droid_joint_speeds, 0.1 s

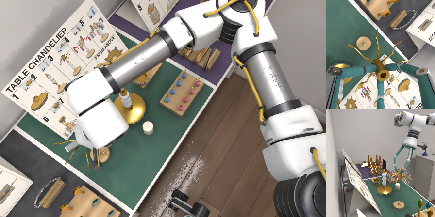R joints 93 47 -94 115 -110 74 -121, 533 -104 251, 40 8 -91, 89 19 41, 22, tips 0 -17 198, 16 9 199, -15 9 199. Torso joints 457. Base. Camera 227 -51 1078, 19 -28 -94, -84 -54 -1

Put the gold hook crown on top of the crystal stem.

[-0.17, -0.01, 0.12, -0.01, -0.10, 0.05, -0.02, 0.96, 0.000, 0.000, 0.000, 0.000, 0.000, 0.000, 0.000, 0.000, 0.000, 0.082, 0.000, 0.000, 0.00]
